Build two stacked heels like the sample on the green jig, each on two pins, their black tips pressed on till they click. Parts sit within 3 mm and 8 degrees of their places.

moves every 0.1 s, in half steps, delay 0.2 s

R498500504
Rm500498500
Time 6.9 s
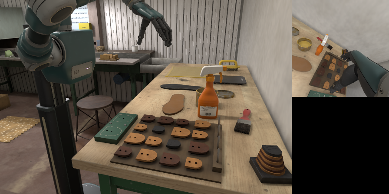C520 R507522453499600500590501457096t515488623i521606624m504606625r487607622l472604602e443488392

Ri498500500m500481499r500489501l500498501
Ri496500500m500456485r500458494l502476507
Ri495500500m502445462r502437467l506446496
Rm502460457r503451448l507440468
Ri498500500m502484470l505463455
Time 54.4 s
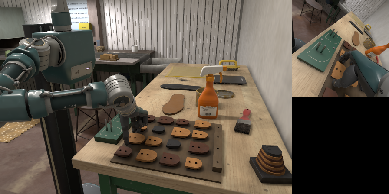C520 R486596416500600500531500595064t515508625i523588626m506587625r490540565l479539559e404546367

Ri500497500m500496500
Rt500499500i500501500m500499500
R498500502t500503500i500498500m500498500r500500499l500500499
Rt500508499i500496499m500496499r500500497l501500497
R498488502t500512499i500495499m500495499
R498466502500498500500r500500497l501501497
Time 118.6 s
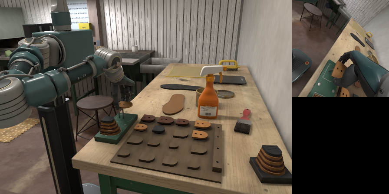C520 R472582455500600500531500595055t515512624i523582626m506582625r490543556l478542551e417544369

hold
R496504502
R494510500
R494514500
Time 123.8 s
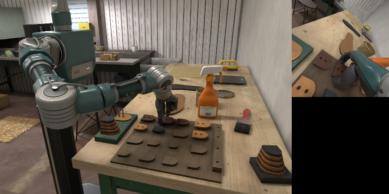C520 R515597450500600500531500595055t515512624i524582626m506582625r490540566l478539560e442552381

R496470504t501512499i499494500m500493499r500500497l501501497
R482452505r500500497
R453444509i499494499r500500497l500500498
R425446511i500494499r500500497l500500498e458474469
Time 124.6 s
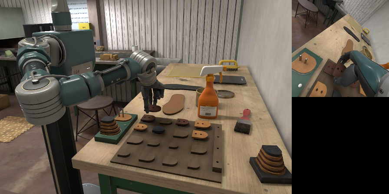C520 R499583452500600500531500595052t515514625i524581625m506581625r490540559l479540553e435546376

R395490517r499501499l500501499
R411502514
R435514511
R464516506r500502499l500500499
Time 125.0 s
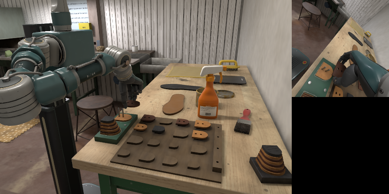C520 R478580454500600500531500595052t515514625i524581625m506581625r490541557l478541552e422543370

R484510505
hold
hold
hold
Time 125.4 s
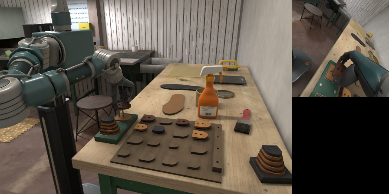C520 R472582455500600500531500595052t515514625i524581625m506581625r490543556l478541551e416543368

R498502502500498500500
R496506500500494500500
R496512500
R496516502
R498526502
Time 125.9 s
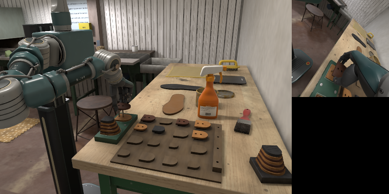C520 R471583455500600500528500596052t515514625i524581625m506581625r490543556l478541551e416544368

R498536502
R498542502
R498538502
R500524502
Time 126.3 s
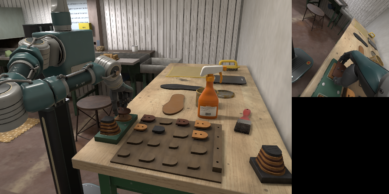C520 R471589455500600500528500596052t515514625i524581625m506581625r490543556l478541551e415546369

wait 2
R498498504
hold
Rt500506499i500497500m500497499
Rt499500500i500499500m500499500
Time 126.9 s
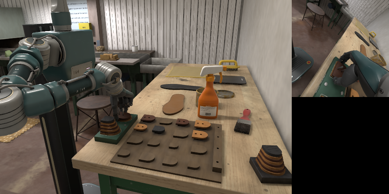C520 R471593455500600500528500596052t515514625i524581625m506581625r490543556l478541551e414549369

Rt500499500i500501500m500501500
Rt500499500i500502500m500502500
Rt500499500i500503500m500503500
Rt500498500i500503500m500503500
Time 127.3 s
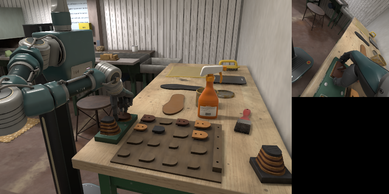C520 R471593455500600500528500596055t515511625i524582625m506582625r490543556l478541551e414549369

Rt500495500i500504500m500504500r500498504l500499503
Ri500502500r500499503
Rr500498507l501498506
Rt500499500r500500504
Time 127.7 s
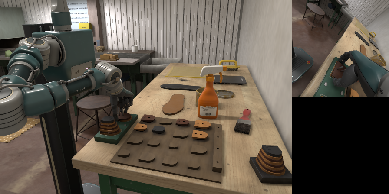C520 R471593455500600500528500596063t515508625i524586625m507586625r490542558l478541552e414549369

R500488502r500500504l500500503
R500466502r500500502l500500502
R510444501t500502500i500499500m500499500r500499503l501500502
R528436498t500506500i499497500m500497500r500499501l501500501
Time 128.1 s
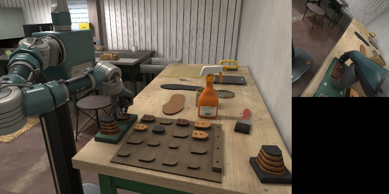C520 R471591454500600500528500596065t515506625i524586625m507587625r490541563l478539557e414548369

R558448492t500501500i500499500m500499500r500499502l501500501e538478503
R587474484l500500501e553486512
R607494481i500501500r500500501
R613500480500502500500
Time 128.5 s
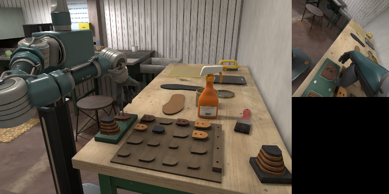C520 R479580453500600500528500596060t515509625i524585625m507585625r490540566l479539559e419544369

R613500478
R611502478
R611508478e569498535
R611514480
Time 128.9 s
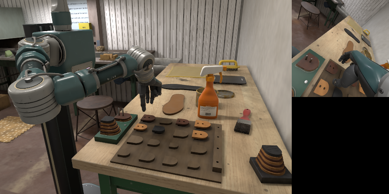C520 R502580448499600501529500596062t515508625i524585625m507586625r490540566l479539560e432544374

R611520478
R611524478498502498500
R609526478
R607524481
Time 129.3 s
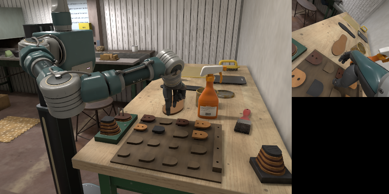C520 R524584444499600501529500596062t515508625i524585625m507586625r490540566l479539560e446545382

R595522481
R575516487
R546510493
R520504499
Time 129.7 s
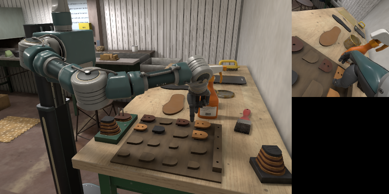C520 R545589440499600501530500596062t515508625i524585625m507586625r490540566l479539560e461545395

hold
R498498500
hold
hold
